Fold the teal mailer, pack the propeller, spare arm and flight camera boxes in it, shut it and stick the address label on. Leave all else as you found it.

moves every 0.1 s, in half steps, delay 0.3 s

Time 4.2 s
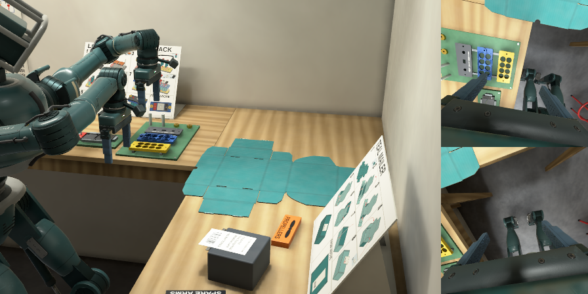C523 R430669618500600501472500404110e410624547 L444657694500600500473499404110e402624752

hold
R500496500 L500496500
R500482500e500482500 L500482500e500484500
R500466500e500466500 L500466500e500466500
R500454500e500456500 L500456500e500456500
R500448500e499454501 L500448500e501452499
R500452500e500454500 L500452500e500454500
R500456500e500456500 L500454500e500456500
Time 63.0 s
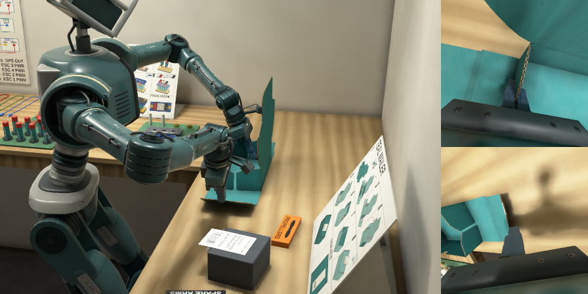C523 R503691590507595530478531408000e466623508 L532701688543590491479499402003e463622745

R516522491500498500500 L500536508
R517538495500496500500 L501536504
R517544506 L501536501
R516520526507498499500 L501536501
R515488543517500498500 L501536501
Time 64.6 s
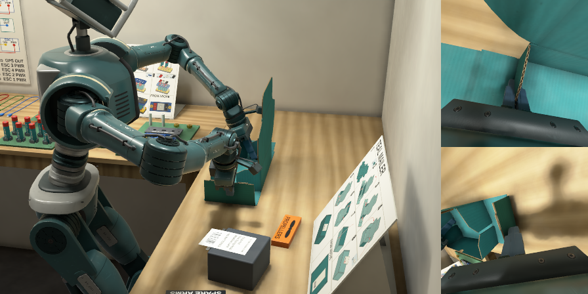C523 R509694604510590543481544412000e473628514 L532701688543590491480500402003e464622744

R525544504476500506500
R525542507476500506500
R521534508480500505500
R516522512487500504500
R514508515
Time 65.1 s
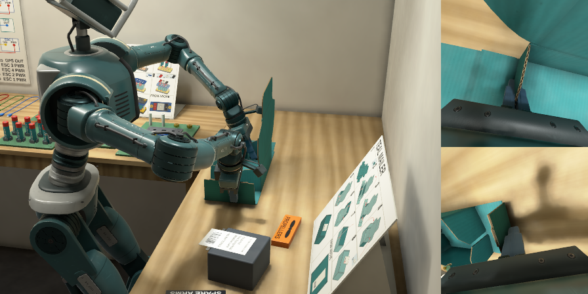C523 R513701604506596528480529406000e481629524 L532701688543590491480500402003e464622744

R511492517509500498500
R509476519519498497500
R510458529524498494500
R511444539526498490512e489486483
R513438550519498485500
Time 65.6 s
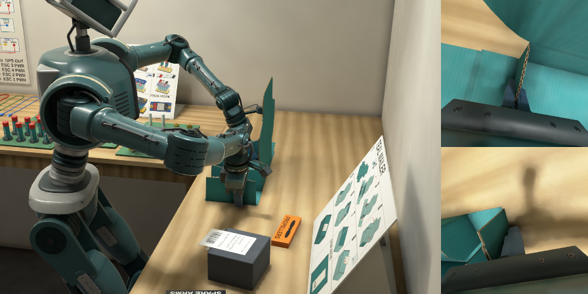C523 R515703605505597523479524405000e483629526 L532701688543590492481500402003e464622744

R512446554508498482524
R511462550499500482500
R507476537494500484518
R506474530492498486500
R509474524492500486517
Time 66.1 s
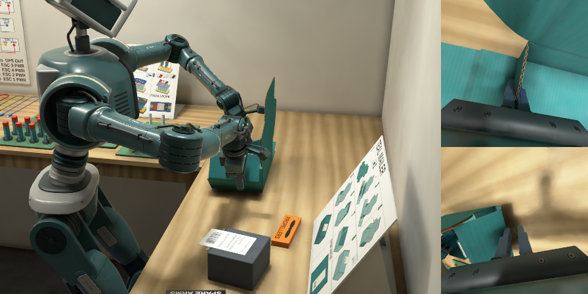C523 R517688614517592535483538409023e483624526 L533701688542590492481500402003e464622744

R510482523493500487500
R510492523493500487517
R510502526495500486500
R513510529496500484517
R513518529498500483500
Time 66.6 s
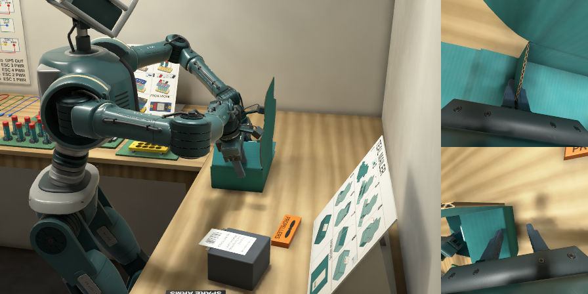C523 R519681621531591528489533406058e487620533 L533701688542591492481500402003e464622744

R514522528495500480500e514506533 Le504512496
R516524532495500480496e515508543
R518526538494500481485
R514532530486506488500
R510536520480510496484
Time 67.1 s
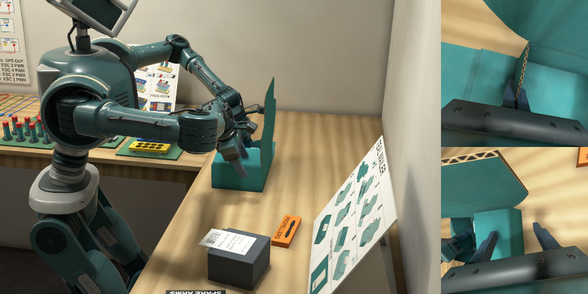C523 R522684629547585525495531405075e491621542 L533701688542591492481500402003e464622744

R507538507474514505500
R504536496471518507491
R500532489469518507500
R498532486470516509489
R498530486479512506500
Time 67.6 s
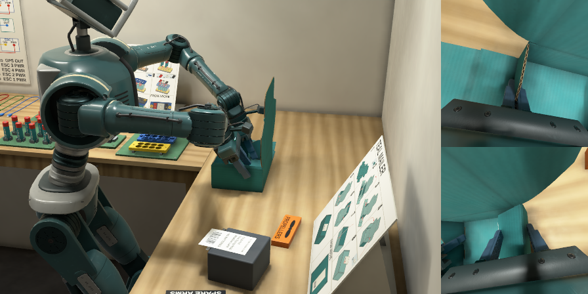C523 R523692633552585507488516402046e495624559 L533701688542591492481500402003e464622744

R499526484487508504484e501504521
R501526483499502501500
R501524486506496500493
R502520487
R503512492501498501490
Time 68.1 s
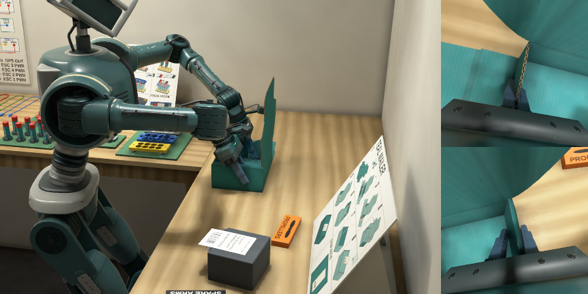C523 R522697630548586485477497403020e496626567 L533701688542591492481500402003e464622744

R503508492
R503506492499500501494
R505504493499500501495
R503502494500500500495 L497536500
hold
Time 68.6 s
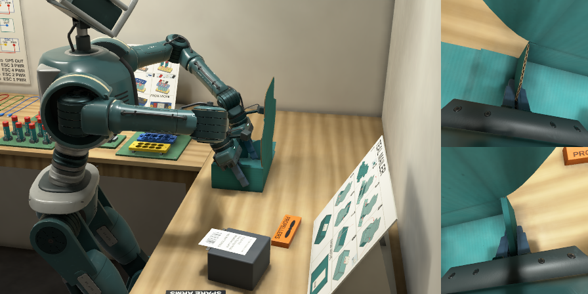C523 R522699629549587490479500402010e495626565 L533701688542591492481500402003e464622744

hold
hold
hold
hold
R504502496503498500500
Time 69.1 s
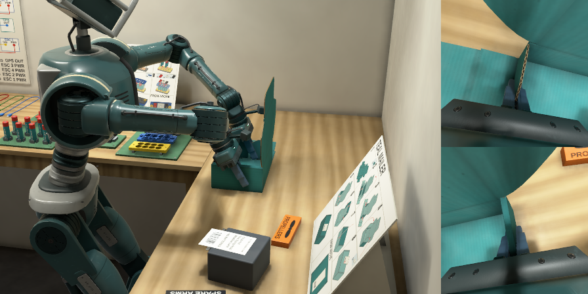C523 R522699629549586488478499402008e495626565 L533701688542591492481500402003e464622744

R506504497
R509508498
R510514499
R513522499
R514530501
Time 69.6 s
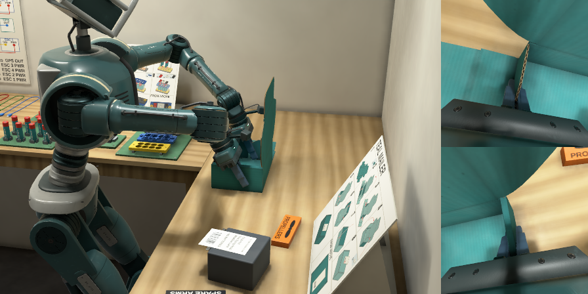C523 R522699629549586488478499402008e495626565 L533701688542591492481500402003e465622744

R517536501503496500506
R517542501
R517544501
R517546501
R517546501
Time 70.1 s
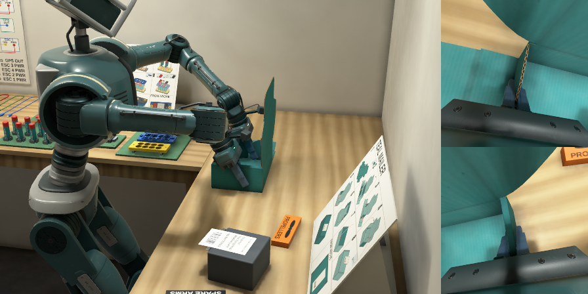C523 R522699629549586488478499402009e495627565 L533701688542591492481500402003e465622743

R517546501
hold
R516544499500498500500
R516544499496498501510
R516544496490498501503
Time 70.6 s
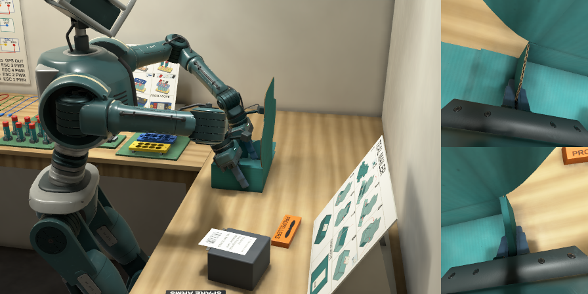C523 R522700629548587488478499402009e495628565 L533701688542591492481500402003e465622743

R514542492487498501504
R515540489485500498500
R516540488483502496511e500506530
Re499508523
R517540492490504495500
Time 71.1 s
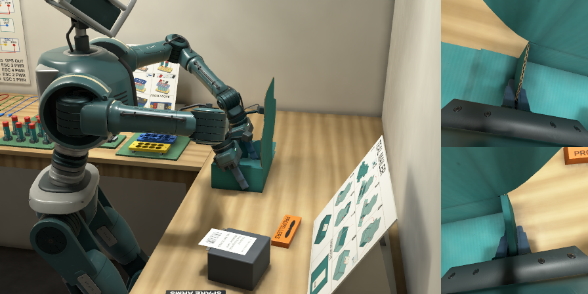C523 R521701629545588486481494402017e495628567 L533701688542590492481500402003e465622743

hold
hold
R517534495496504493500
R519526497500504492497
R518516499503504492500
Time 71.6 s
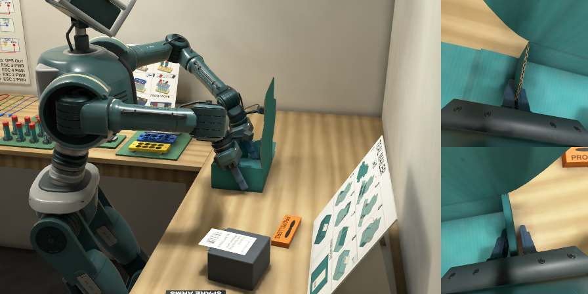C523 R521701628544588483481490402024e495627568 L533701688542590492481500402003e465622743

R518506499507504490500
R518498502509504492497
R517496501507502493500
R511498500503502494497
R504496502
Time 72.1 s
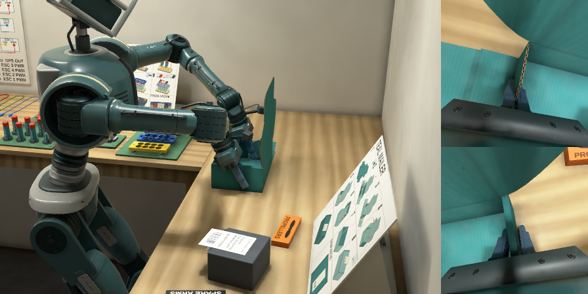C523 R522699629547587489480498402018e495626565 L533701688542590492481500402003e465622744

R504494502500500500497
R504494499
R504496502500500500497
R504502502
R504506504500500500497
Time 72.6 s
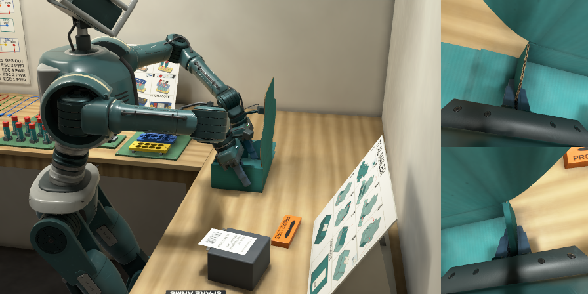C523 R523698629549587490479500402012e495626564 L533701688542590492481500402003e464622744

R504512504
R504522504
R504532504
R504540504
R504546504e499518501
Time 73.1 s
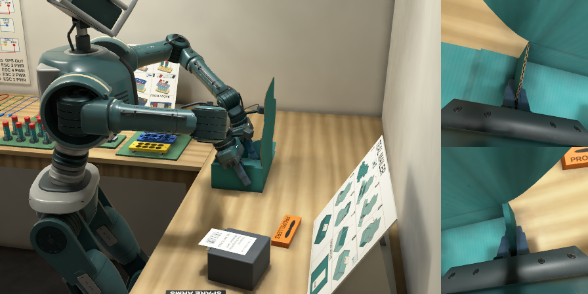C523 R523698629549587488478499402009e495626565 L533701688542590492481500402003e465622743

R503546506e499518501
R503550506e498522504
R504550504
hold
R504548504
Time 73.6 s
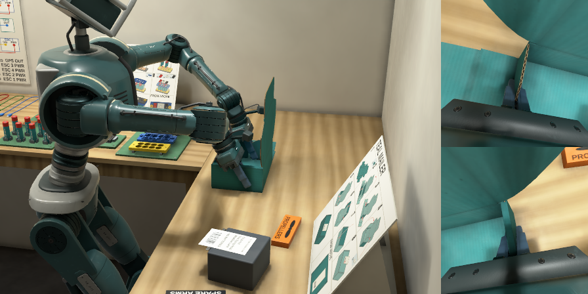C523 R523700629549586488478499403009e495627565 L533701688542590492481500402003e465622743

hold
hold
R504546504500496500500
hold
R506548503
R504548502497496500500
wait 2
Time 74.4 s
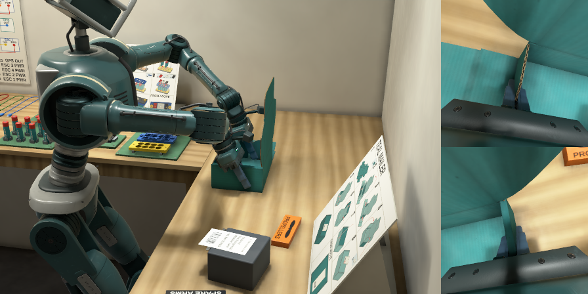C523 R523700629548587488478499402009e495627565 L533701688542590492481500402003e465622743

hold
R504548502494498500503
R504546499490498501508
R504546496487498501500
R505542493485498498505
R506542492483500496500
R506542492485502495500
hold
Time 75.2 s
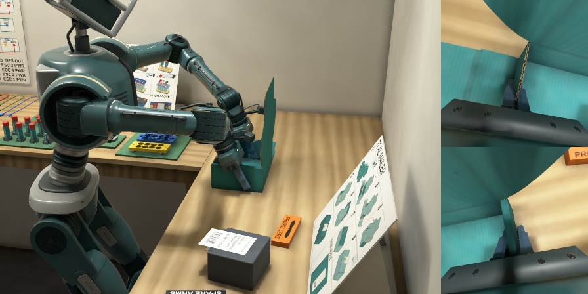C523 R523701629545588486480495402021e495627566 L533701688542590492481500402003e465622743

hold
hold
R507542496492502494495 L497536500500500500513
hold
hold
L498536507501500501500
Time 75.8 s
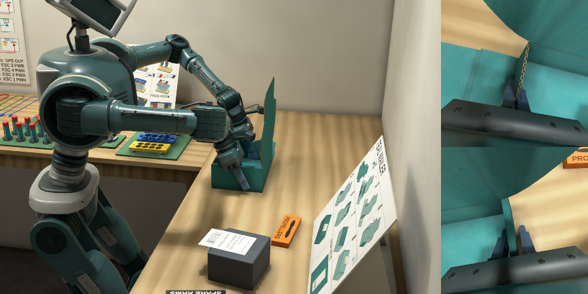C523 R523701628544588483481491402022e495627567 L533701688542590492481500402003e465622743

hold
R507540493490502493500
hold
R507542493489502494500
R506544495
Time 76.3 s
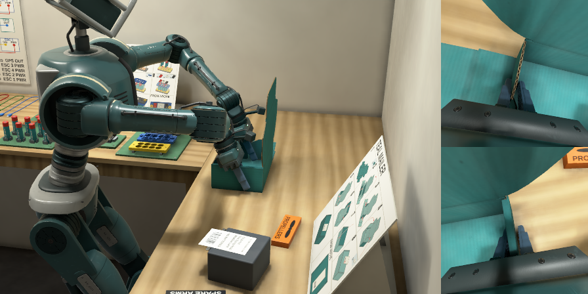C523 R523701628544588483481490402017e495627568 L532701687542590492480500402015e465622743

R506544495
R506546495
R506546495492504494500
hold
hold
R506544495 L500528511
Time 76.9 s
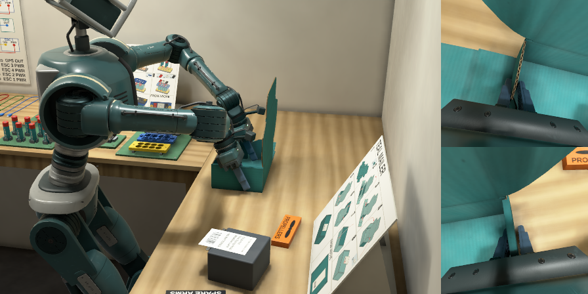C523 R523701628544588482482489402017e495627568 L532701687542590492480500402015e465622743

R506542495493504493503 L499516514500500503503
R507538496 L498490515501502507500
L498456515502502511504
R509536495495504491500 L501416510504502516500e496454501
L500404511505500523496
R506538495 L507420537506500527500
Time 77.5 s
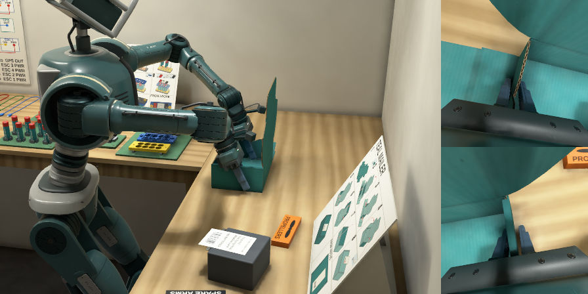C523 R523701628544588482481490402020e495627568 L531695689536593492480500402020e463620744

L514448571507500529491
R506538495 L521480597506500527500
L525506604505500523500
L525530607505500520500e507510496
L521548603505500514493e507514496
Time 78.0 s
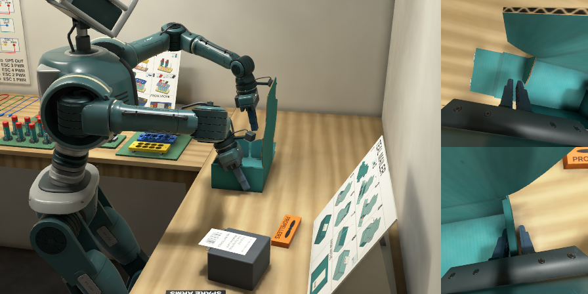C523 R523701628544588483481490402020e495627567 L533678703516599497479500402007e463612744

L517564596504500510500e512526495
L516568588502500509500e512528492
L514558571503500506500
L509544551503500506500
L507526526
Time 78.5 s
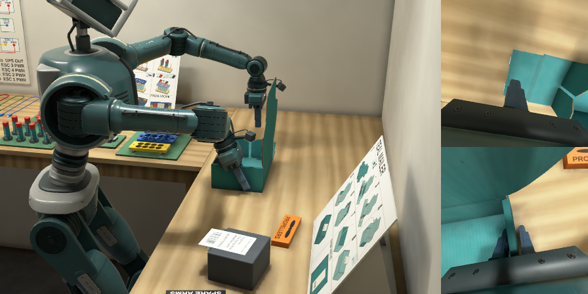C523 R523701628544588483481490402020e495627567 L537690729503600499479500402000e465617743

L505512509
hold
hold
hold
hold
L504504499
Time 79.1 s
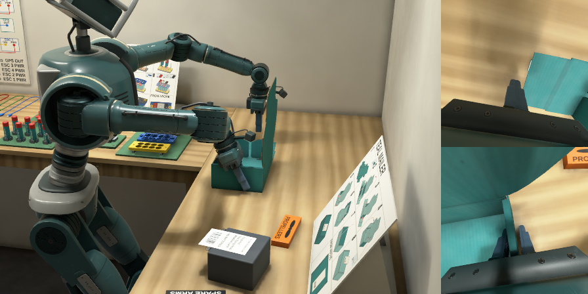C523 R523701628544588483481490402020e495627567 L538696736500600500479500402000e467620742

hold
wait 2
L504522496
L506538492
L506542492
L503536494
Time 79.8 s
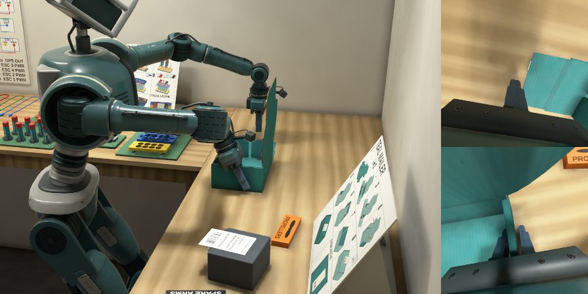C523 R523701628544588483481490402020e495627567 L538697735500600500479500402000e467621741

L503526497
L503518497
L502514493
L500514489
L501514483
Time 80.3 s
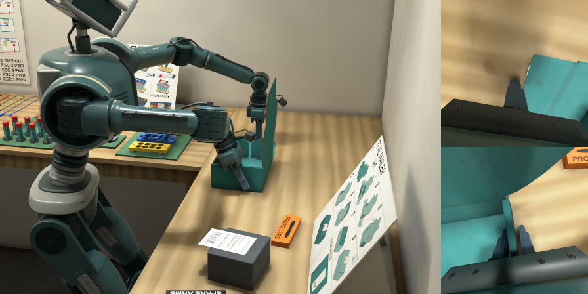C523 R523701628544588483481490402020e495627567 L538703734501600500479501402000e468623740

L498516477
L498516477
L498514477
L499510482
L501506486494500503500
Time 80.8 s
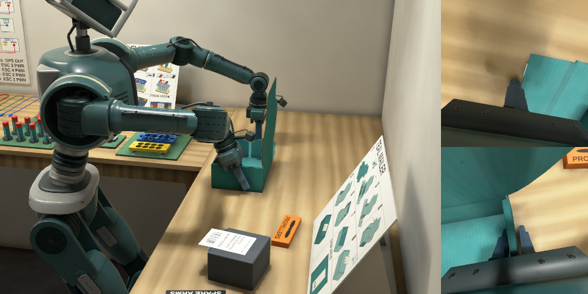C523 R523701628544588483481490402020e495627567 L538703732501600502479502402000e468623740

L501498486486500505500
L501488483476502506500
L499480479467502508500
L498476474460500510500
L497474467458500511500
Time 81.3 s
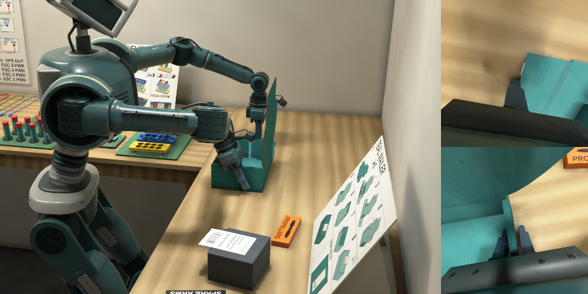C523 R523701628544588483481490402020e495627567 L538701731499600494480494402000e468624741

L493474457460502510500e509504495
L490476442467502508500
L488484427476504509500
L491494440486502505500
L495504462
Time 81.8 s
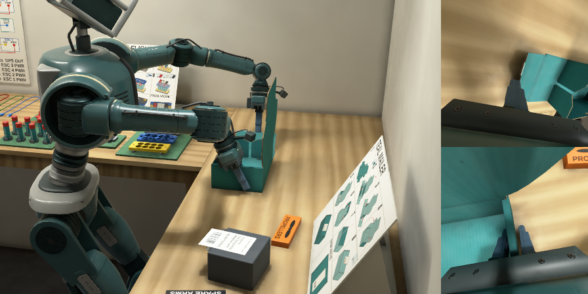C523 R523701628544588483481490402020e495627567 L536692724493593463481462409000e468624741

L498508480
L500506489
hold
hold
L507516496506500500500
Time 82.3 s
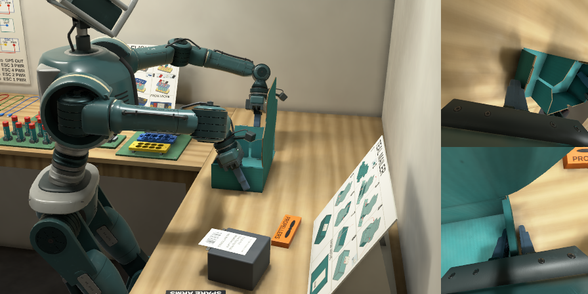C523 R523701628544588483481490402020e495627567 L534691715492590458481457412000e467625741

L513528493513500499500
L517538489519500497500
L520544487524500494500
L520542490523500495500
L518532487519500497500
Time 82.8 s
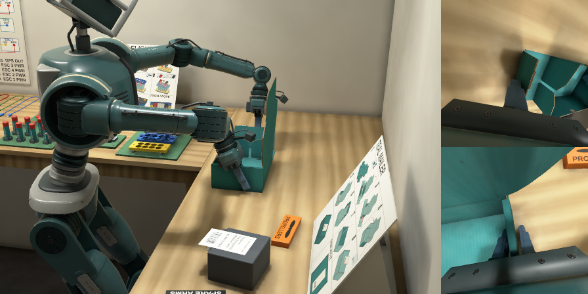C523 R523701628544588483481490402020e495627567 L536697713493594468481467408000e469625740

L511522485511500498500
L506510480
L505494485493500501500
L505478482481500503500
L503460473476500503500e497490506
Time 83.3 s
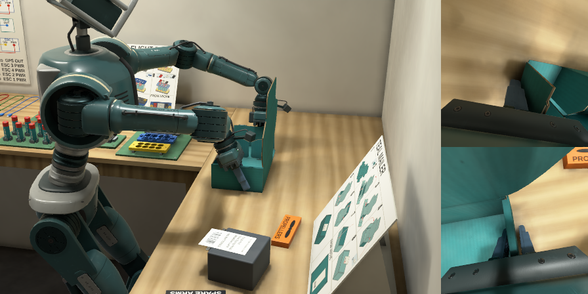C523 R523701628544588483481490402020e495627567 L538702711496598479480479404000e471625737

L500448465474500502512
L499448455480502494500
L498456453489502485525
L499460460494500481500
L501462472497498481538
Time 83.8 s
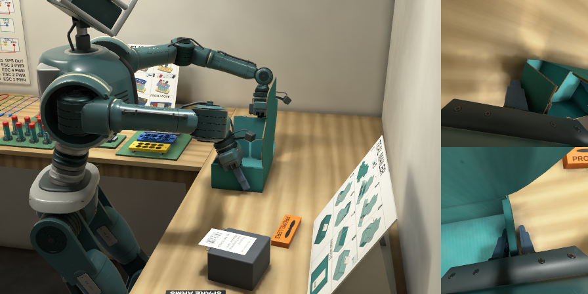C523 R523701628544588483481490402020e495627567 L537690705496593463479463409000e469623740

L502466479498498483500
L501472480499500484535
L502482479501500486500
L502494479499500487530e488492508
L502504476496500484500e488494508
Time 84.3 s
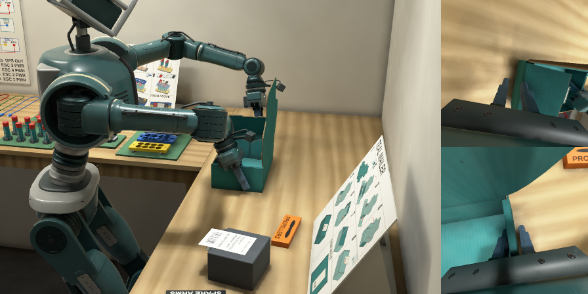C523 R523701628544588483481490402020e495627568 L536680697512592462474466410034e461619746

L500512473495500483525
L501518472495500483500
L501524472495500480500
L501524466495500480495
L500526462497500481484
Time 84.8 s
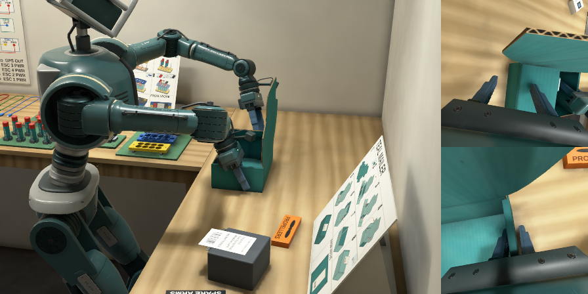C523 R523701628544588483481490402020e495627567 L536680690526588460469468410076e458619748

L503532468505496485500
L502538479516490488489
L503538492524486491500
L503536503529484496490
L502538509530484497500
